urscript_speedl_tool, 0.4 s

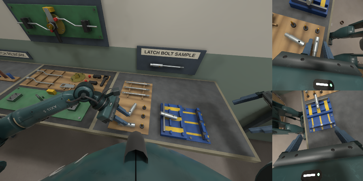R 404 339 203, -69 71 12, 17 0 98, 110. L -47 423 234, 66 74 -10, -15 0 -99, 34. Base. Camera 494, 0 72 70, 100 0 0

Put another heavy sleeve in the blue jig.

speedl(in_tool([0.000, 0.000, 0.000, 0.00, 0.00, 0.00]), a=5) # right
rq_move(0) # right
speedl(in_tool([-0.035, 0.006, -0.011, 0.00, 0.01, 0.00]), a=5) # left
rq_move(175) # left
set_base([0.000, 0.000, 0.000])
